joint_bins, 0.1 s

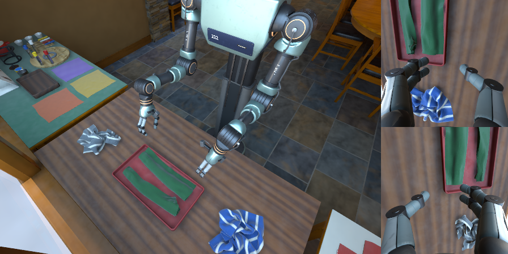R joints 7 -1 98 11 -88 0, 520 -183 932, 27 21 -94, 96 -1 28, 60, tips 0 -39 146, 12 38 147, -12 38 147. L joints 8 -2 97 10 -89 -1, 524 176 934, 27 -21 -94, -96 1 -28, 60, tips 0 39 145, 12 -38 147, -12 -38 147. Torso joints 867. Base. Camera 870 360 1724, -49 -38 -78, -61 79 0

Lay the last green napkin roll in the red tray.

128 128 127 128 128 128 122 128 128 128 128 128 128 128 128 128 128 128 127 128 128 128 121 128 128 128 128 128 128 128 128 128 128 129 128 128
